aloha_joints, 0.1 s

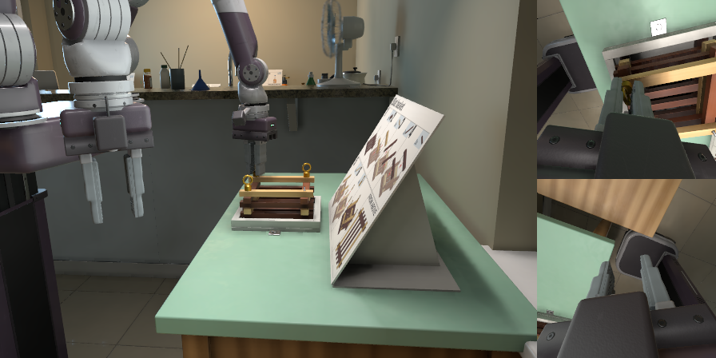R joints 29 3 37 116 0 24 28, 307 -327 173, 1 -1 -100, -84 -54 -1, 36. L joints 3 20 40 102 0 19 65, 386 206 98, 0 0 -100, 92 -39 -1, 14. Torso joints 786. Base. Camera 565 -816 338, -14 96 -25, 99 14 -2
[0.051, 0.346, 0.704, 1.772, -0.008, 0.323, 1.131, 0.15, 0.512, 0.047, 0.642, 2.027, 0.000, 0.411, 0.488, 0.38, 0.786, 0.000, 0.000, 0.000]

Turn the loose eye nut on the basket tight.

[0.055, 0.351, 0.703, 1.766, 0.011, 0.328, 0.646, 0.00, 0.512, 0.047, 0.642, 2.026, 0.001, 0.411, 0.488, 0.38, 0.786, 0.000, 0.000, 0.000]
